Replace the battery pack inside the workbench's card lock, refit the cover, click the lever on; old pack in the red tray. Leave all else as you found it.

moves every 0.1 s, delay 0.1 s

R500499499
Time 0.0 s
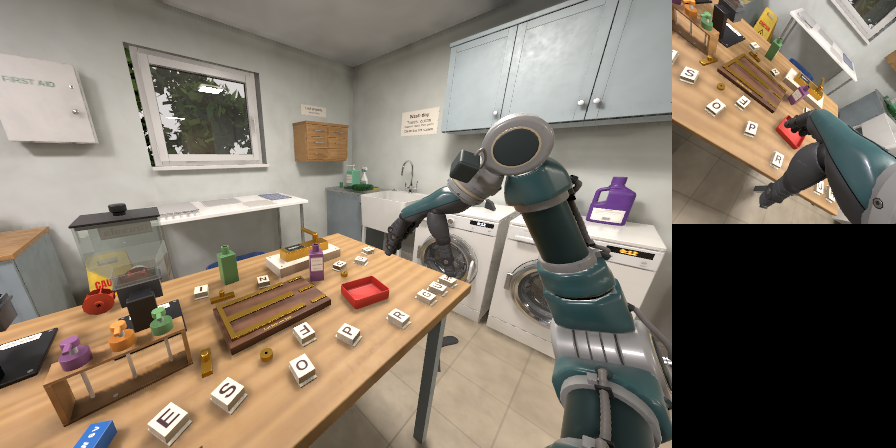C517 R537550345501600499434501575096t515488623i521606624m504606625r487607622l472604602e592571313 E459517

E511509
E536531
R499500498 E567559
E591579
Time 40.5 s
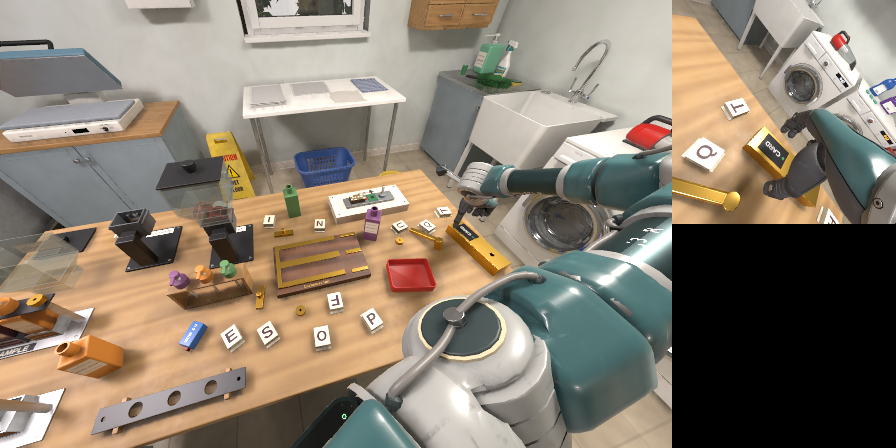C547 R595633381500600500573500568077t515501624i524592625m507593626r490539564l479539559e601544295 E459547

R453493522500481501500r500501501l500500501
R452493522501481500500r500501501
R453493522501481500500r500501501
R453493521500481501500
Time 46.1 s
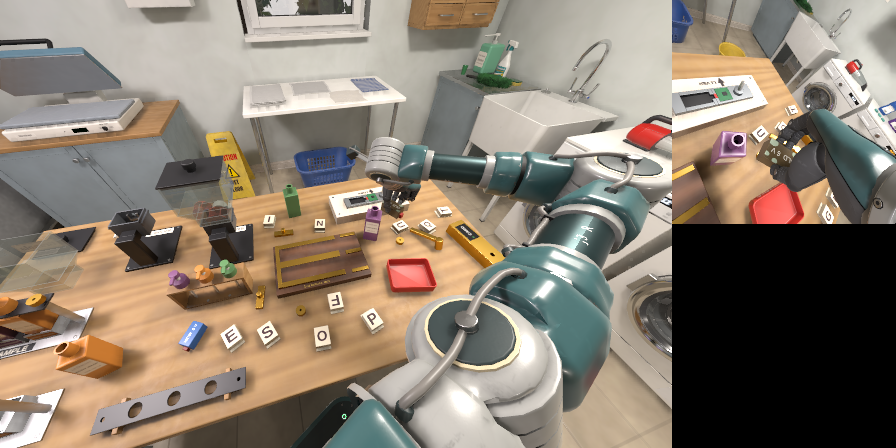C547 R541614366500600501577499564025t515524624i525564625m506564625r490542556l478541551e594556310 E459547

R513499467499519500500
R513498467499520500500
R513498467500520500500
R514499468500520500500e506497490
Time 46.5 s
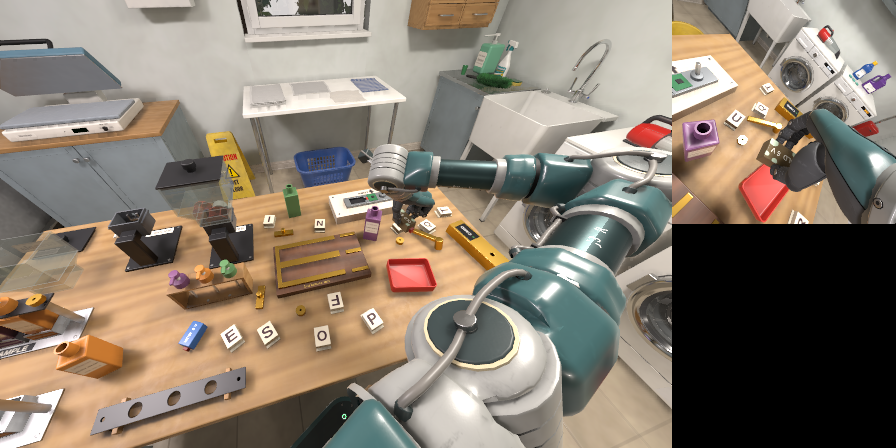C547 R546614354500600500590500543025t515524624i525564625m506564625r490542556l478541551e596553306 E459547

R513502468500519499500
R511516473500516500500
R508533479499512500500
R504546488
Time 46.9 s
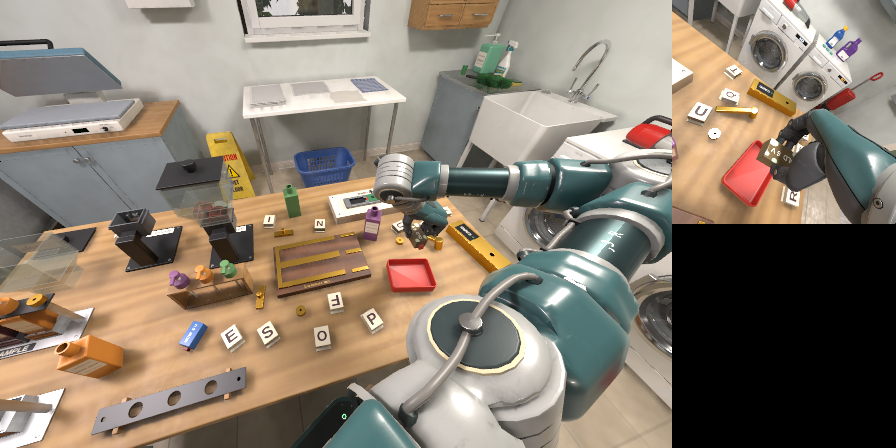C547 R551619343500600500598500519025t515524624i525564625m506564625r490542556l478541551e598552304 E459547

R501550495500502500500
R499543499
R499532499
R500516499
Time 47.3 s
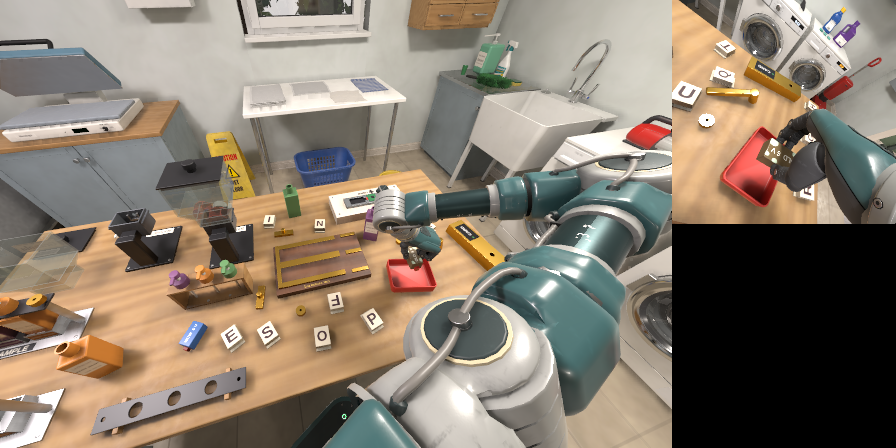C547 R552638341500600500599500515025t515524624i525564625m506564625r490542556l478541551e594556309 E459547

R500505498
hold
hold
R499509498
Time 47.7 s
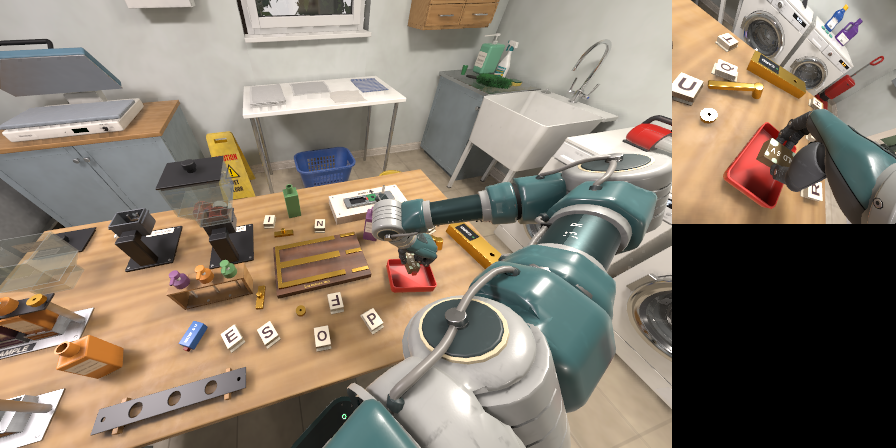C547 R552641341500600500599500515025t515524624i525564625m506564625r490542556l478541551e594556310 E459547

R499520498
R499527497
R500526497
R500521497
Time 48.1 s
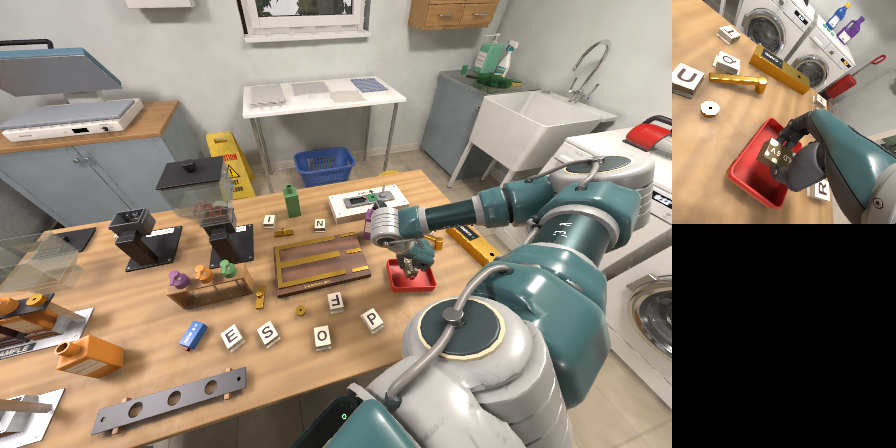C547 R552649341500600500599500515025t515524624i525564625m506564625r490542556l478541551e592560313 E459547

R500514498
R499506498
hold
Rt502532488i496482494m500484493r500501499l500501500
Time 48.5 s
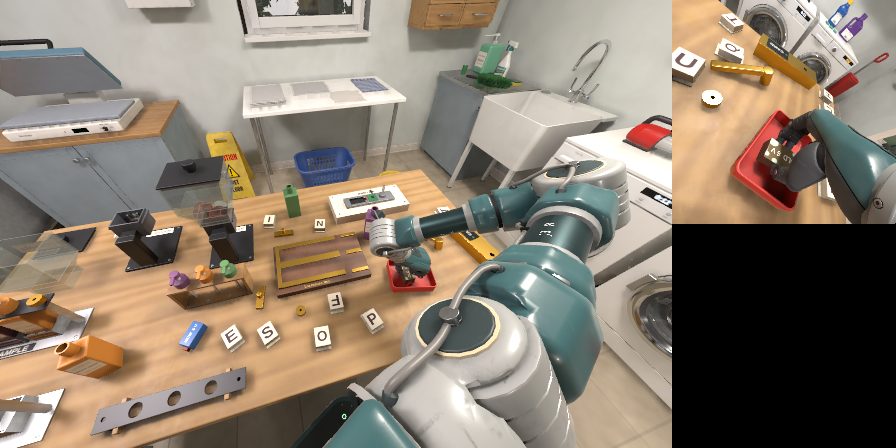C547 R552655340500600500599500515025t515524624i525564625m506564625r490542556l478541551e590562314 E459547

R500499499
hold
hold
hold
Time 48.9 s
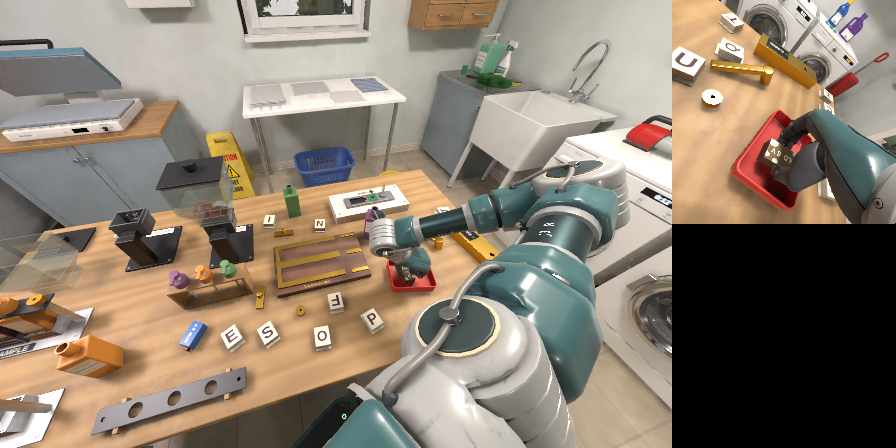C547 R552655340500600500599500515025t514524624i522564625m507564625r490543556l478542551e590562314 E459547

R500500499
hold
R500499499
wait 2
Rt502517496i499491497m500492497
R500498499t501500500i500499500m500499500
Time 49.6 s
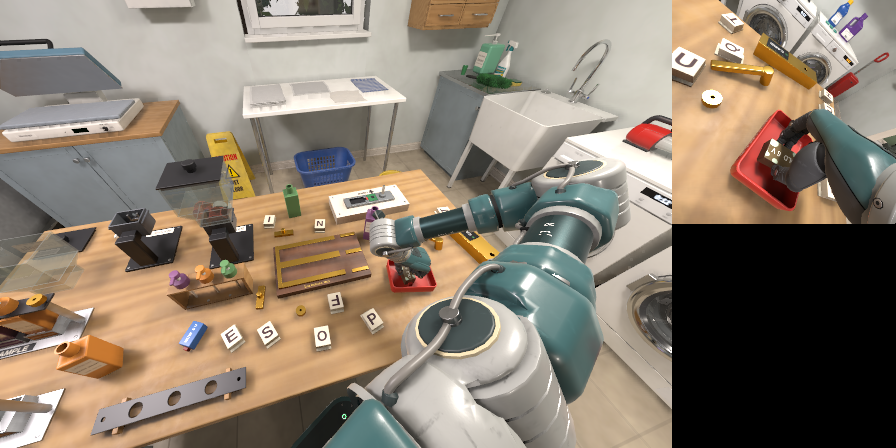C547 R552655340500600500599500515025t514524624i522564625m507564626r490543556l478542551e590562314 E459547

Rt500499500i500501500m500501500
Rt500499500i500502500m500502500
Rt500499500i500502500m500502500
R499496499t500498500i500503500m500503500
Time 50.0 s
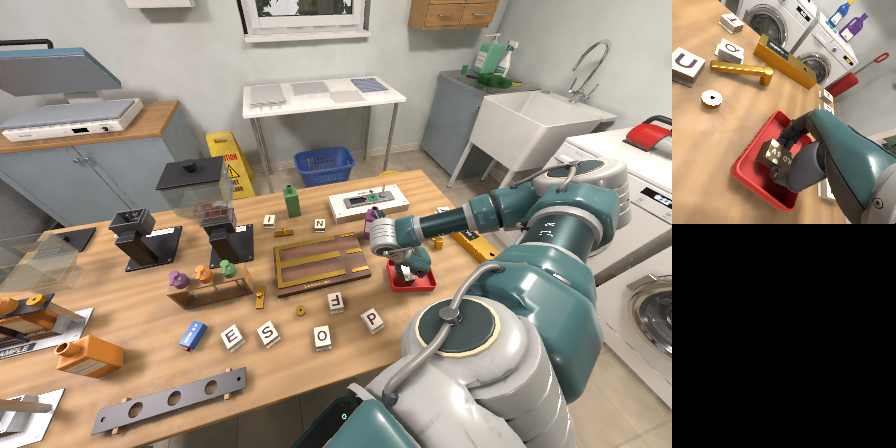C547 R552654340500600500599500515030t514521624i523567626m507567626r490543556l478542551e591561314 E459547

R499485499t500494500i500508500m500509500r500499504l501498502
R497472498t501490500i500513500m500513500l500499503
R485467495500501500500t501486500i501517500m500517500r500498507l501498506
R471470490500502500500t501484500i501518500m500517500r500499504l500499503
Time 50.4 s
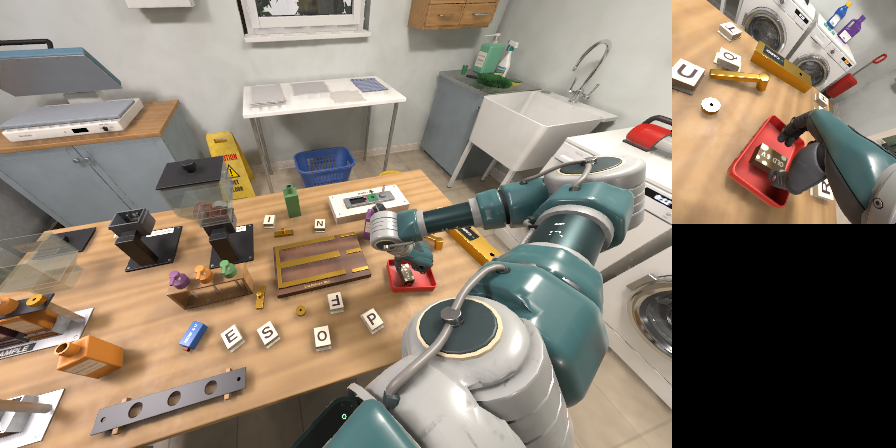C547 R548644339500600500599500514057t515510625i523582626m507582626r490541561l478540555e592559313 E459547

R457483486500503500500t500489500i501513500m500513500r500500502l501498504
R449495484500504500500m500507499r500500502l501499503
R445502483500504500500
R445502482500505500500r500500502l500500502e455531531
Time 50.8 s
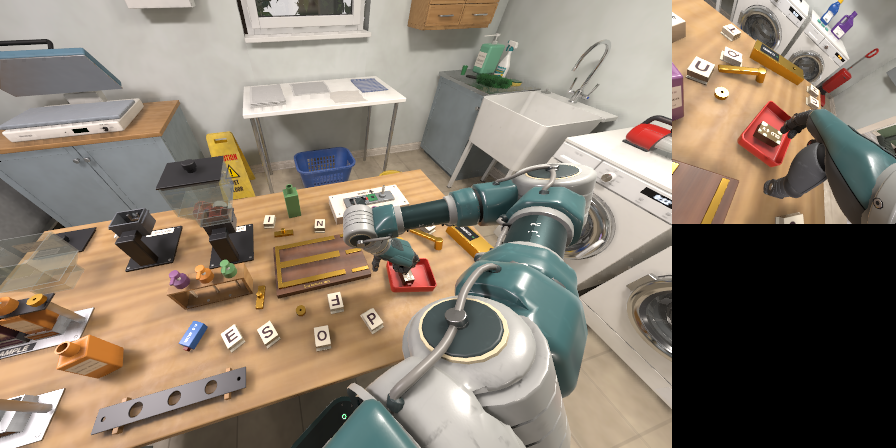C547 R531641334500600500600500510075t515501625i524592626m507592625r490541564l479539558e581570322 E459547

R446502481500505500500r500500502e452519531
R446501482500504500500
R447501483500503500500
R447501482500504500500r500499501e442503522
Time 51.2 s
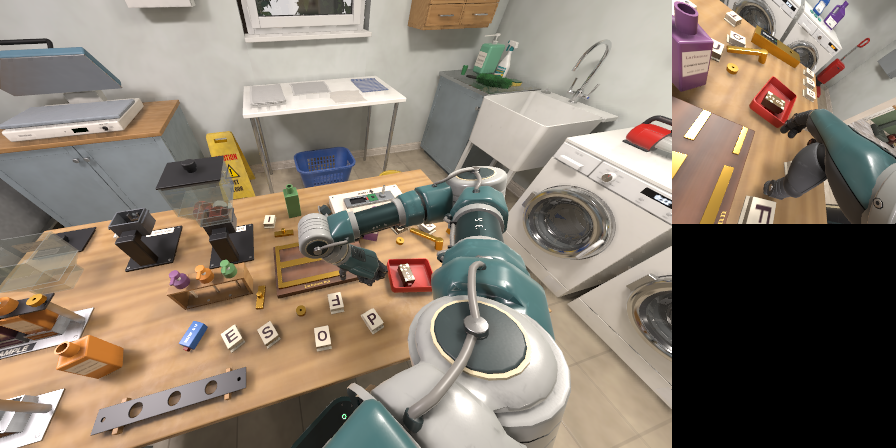C547 R506642326501600500600499503076t514501625i524592626m507592625r490541565l479539559e559577335 E459547

R447502481500504501500e441498518
R446502481500504501500e439491515
R446501482500504501500e437484511
R447501482500504500500e436481506
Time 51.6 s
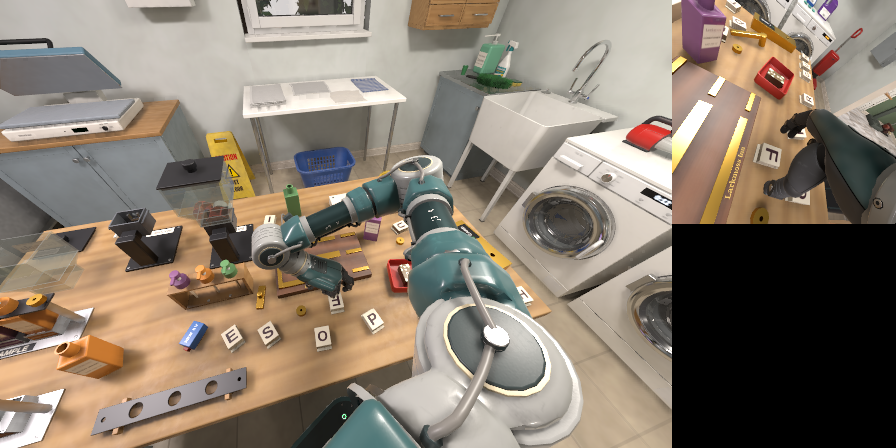C547 R487642320500600500600500497076t514501625i524592626m507592625r490540566l479539559e533574341 E459547

R448501482500504500500e436480500
R447502481499504500500e437476495
R447501481499504501500e441481490
R447501482500504501500
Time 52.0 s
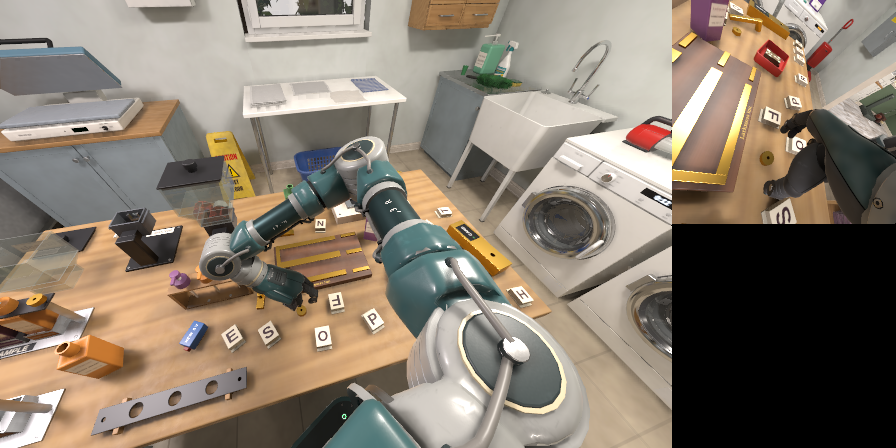C547 R462643312500600500600500490076t514501625i524592626m507592625r490540566l479539559e506565339 E459547

R448501482500504501500
R448502482500504500500
R447502481500504500500e453503476
R447502481500504500500e450497471
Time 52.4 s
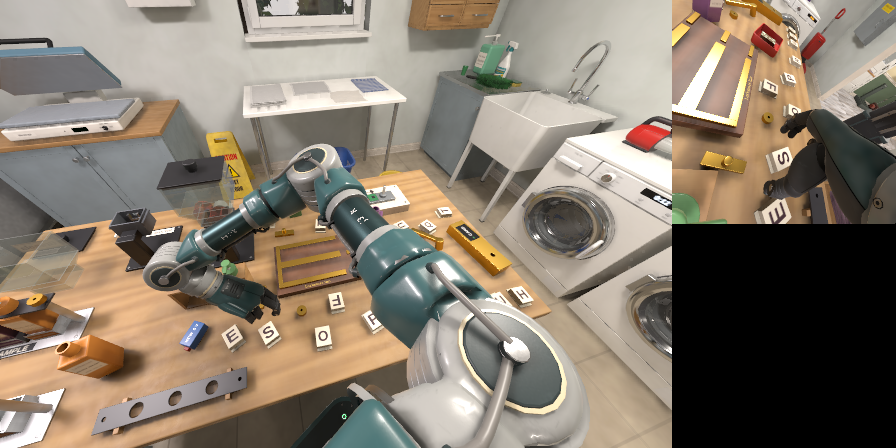C547 R440644305501600500599499484076t514501625i524592626m507592625r490540566l479539559e486568331 E459547

R447501481500504501500
R448501481500504501500
R449501482500504501500e463521464
R451501483500504501500e467529461
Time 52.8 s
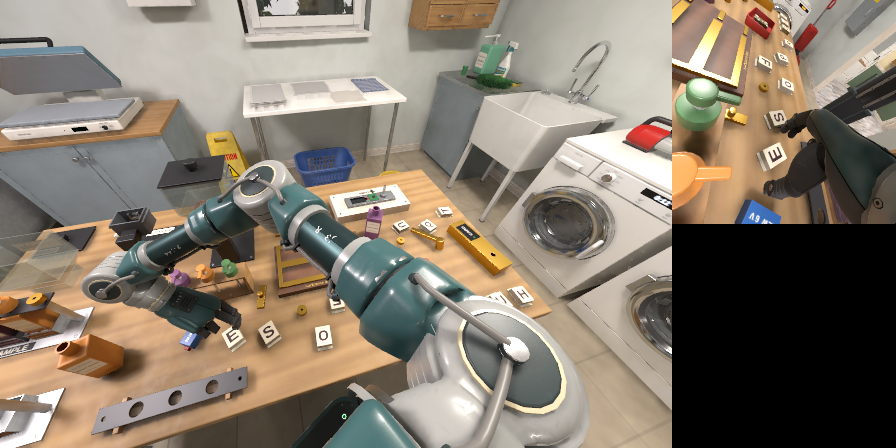C547 R419644298500600499598500479076t514501625i524592626m507592625r490540566l479539559e469570317 E459547

R461501486500503500500e474525463
R472502490501502500500e477515467
R486501495
R496500498
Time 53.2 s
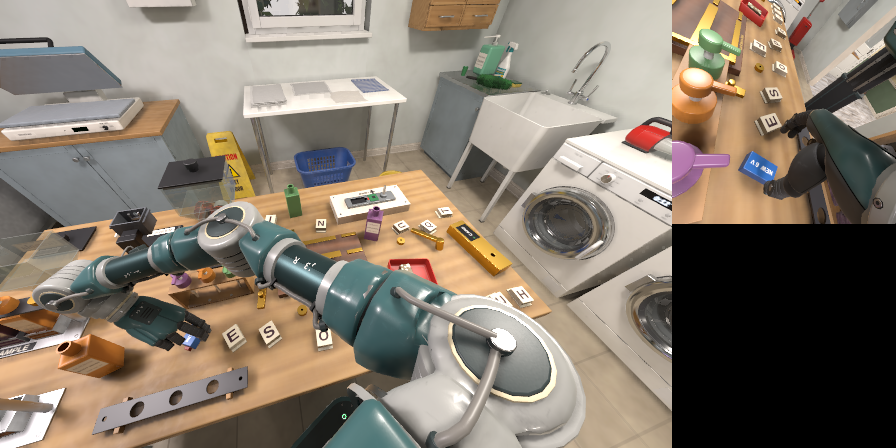C547 R409644295501600500597499476076t514501625i524592626m507592625r490540566l479539559e460577305 E459547

hold
hold
hold
hold
hold
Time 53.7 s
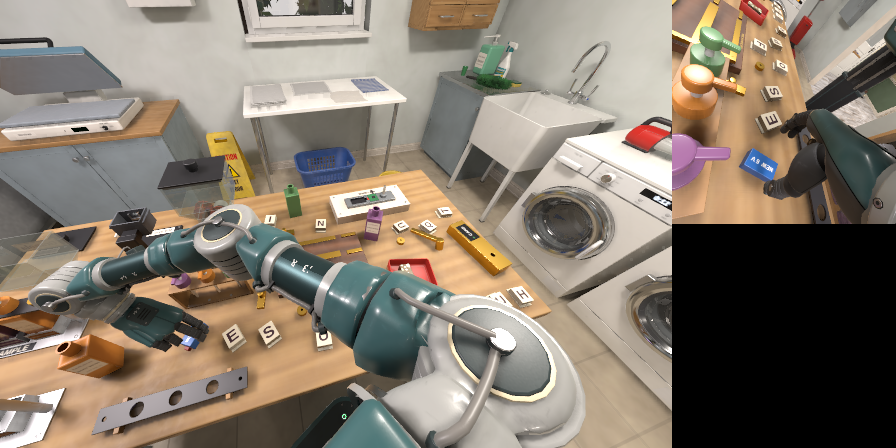C547 R409644295500600500597500476076t514501625i524592626m507592625r490540566l479539559e460577305 E459547

hold
R497511504500501500500t501505500i500496500m500494500
R494523507500502500500t501510500i500491500m500489500
R495529505t500511500i500490500m500488500
R498525501500501500500t500511500i500490500m500488500
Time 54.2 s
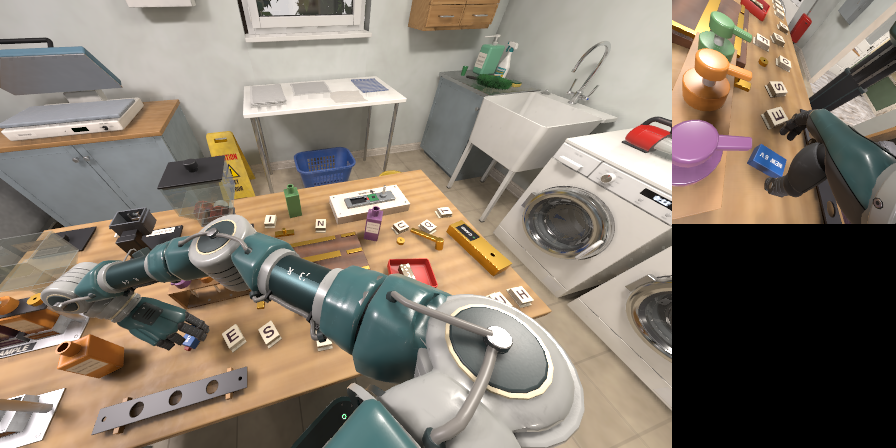C547 R407653298500600500597500474056t515511625i524583626m507581625r490540566l479539559e458582299 E459547

R500515500t500510500i500489500m500488500
Rt500510500i500488500m500488500
Rt500509500i500487500m500488500
Rt500510500i500487500m500490500
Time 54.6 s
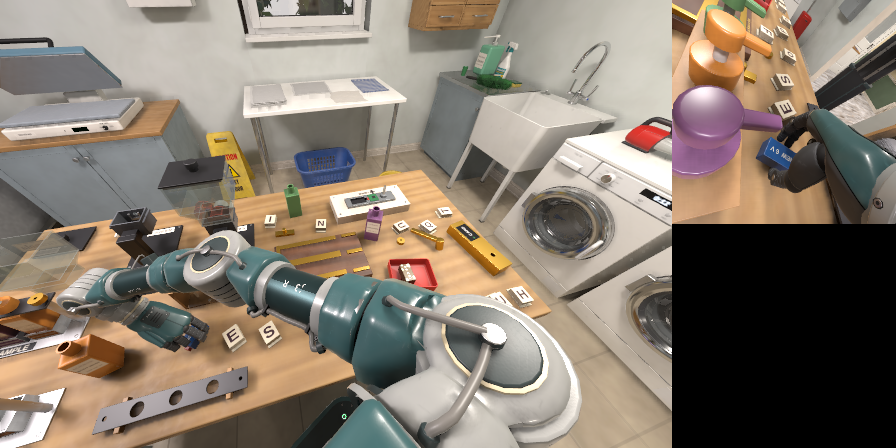C547 R406656298500600500597500474034t515521625i524570626m507569625r490540566l479539559e457584297 E459547

Rt500511500i500493500m500495500
Rt500504499i499496499m499497499
R501497499t502517495i498492497m499492496r500501498l500501498
R501484499t503528490i498485494m499486493r500500497l501500497
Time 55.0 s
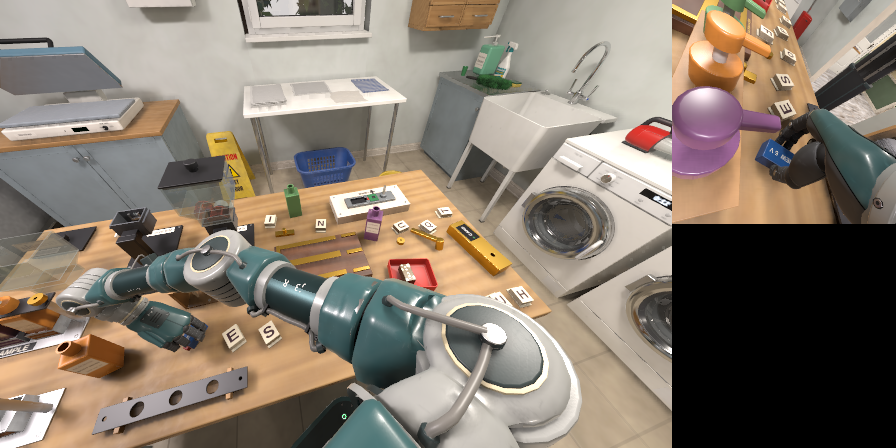C547 R406655298500600500597500474026t515524625i523565626m506565625r490540565l479539558e457584297 E459547

R503469500500499501500t504532488i498484494m499485493
R514458501500495500500t503533488i498482494m499483493r500500497l501501497
R527457501500491500500r500500497l501500498
R540469501499486499500l500500498
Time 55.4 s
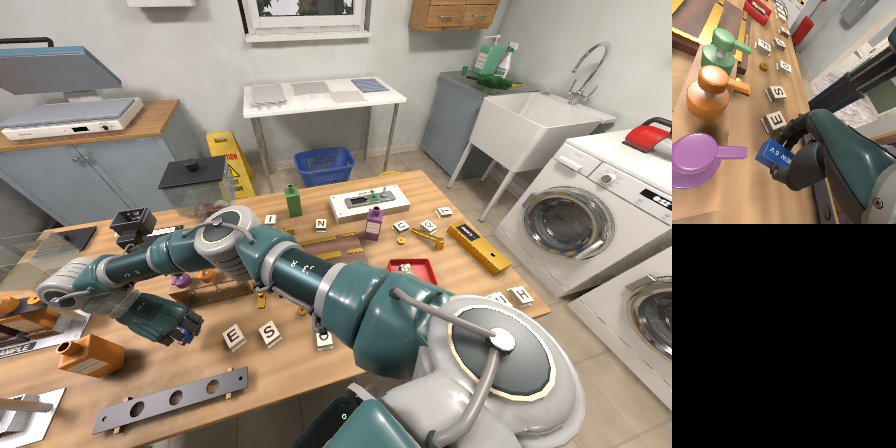C547 R413639298500600500599500483025t515524624i524564626m506564625r490540561l479540555e463575309 E459547

R549484501499482499500r500500497l500500498e529476537
R553495502499480498500e527470531
R553497503499480497500r500500497l500501498e525471525
R552498506498480497500
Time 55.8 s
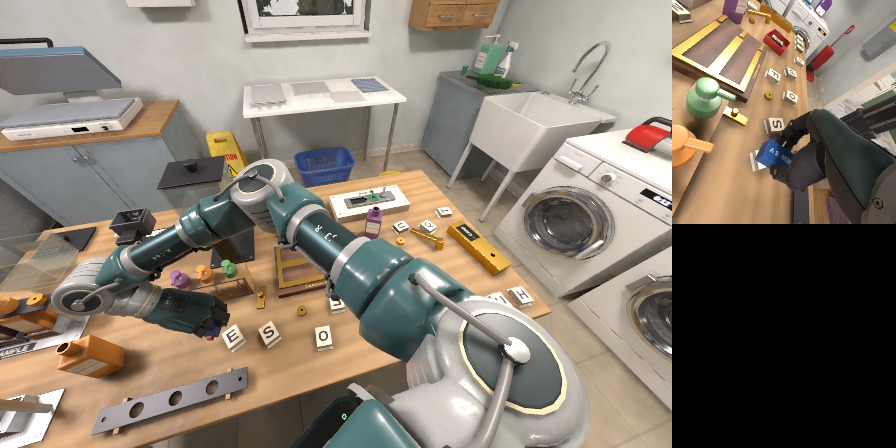C547 R432637299502600500600498507025t515524624i524564626m506564625r491540559l479540553e475564323 E459547

R550498511498480498500
R548499517499480498500r499501499l500501499
R545498521500480497500e523462512
R542499527500480497500e522460509
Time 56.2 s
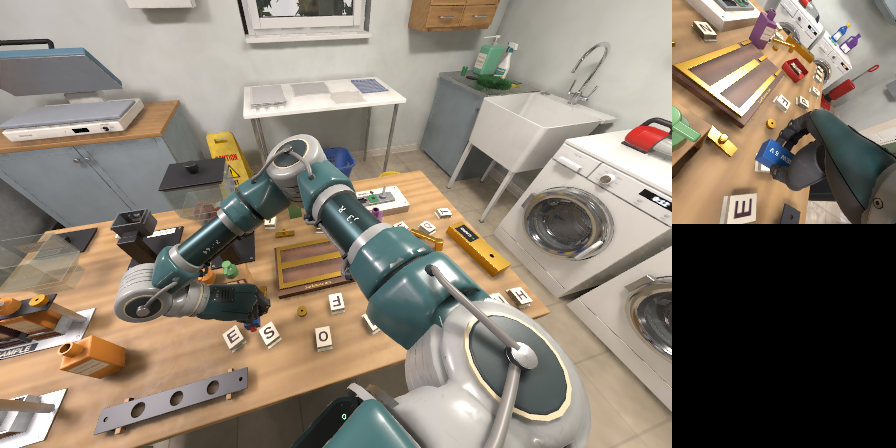C547 R454637306505600500592495539025t515524625i524564626m506564625r490541557l478541552e487556331 E459547

R539498532500481497500r500501499l500501499e531471512
R538498539500481497500e540485516
R535499545500481498500e544489515
R531499548500481498500r500502499e548493514
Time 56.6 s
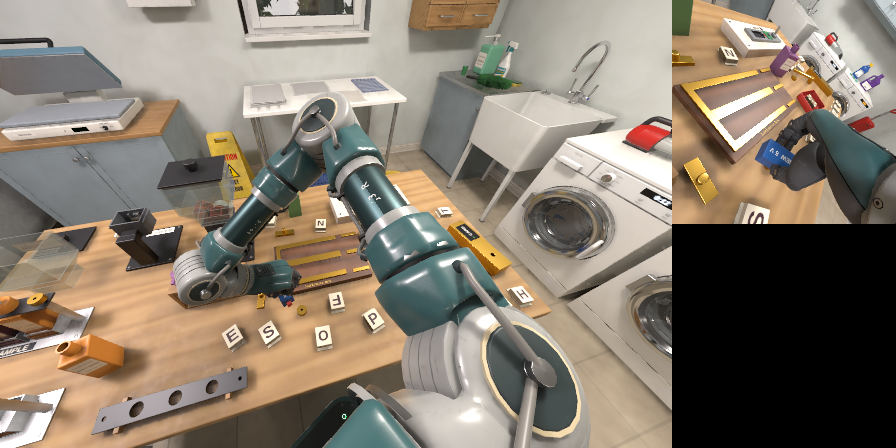C547 R468636321508600501580493560025t515524625i524564626m506564625r490541556l478542551e502547337 E459547

R528500549501482498500
R527500550501483498500
R526499551501483498500e551499506
R526499551501483498500e558511505
